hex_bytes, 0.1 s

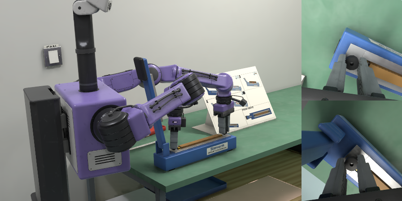R 63 648 1766, -6 100 -5, 2 5 100, 22. L 293 647 1928, 0 100 0, -64 0 -76, 23. Base. Camera 736, -1 25 97, 100 5 0

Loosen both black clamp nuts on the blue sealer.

800800800800800800DBE800800800800800800DD1800800800
